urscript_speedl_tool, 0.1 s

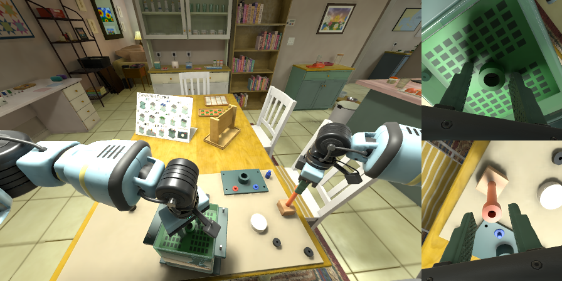R 319 434 289, 0 100 0, -64 0 -77, 40. L -60 441 162, 1 100 0, -80 0 -60, 44. Base. Camera 619, 0 62 78, 100 0 0

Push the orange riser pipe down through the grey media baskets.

speedl(in_tool([0.001, 0.000, 0.030, 0.00, 0.00, 0.00]), a=5) # right
rq_move(162) # right
speedl(in_tool([0.000, 0.000, 0.000, 0.00, 0.00, 0.00]), a=5) # left
rq_move(153) # left
set_base([0.000, 0.000, 0.00])
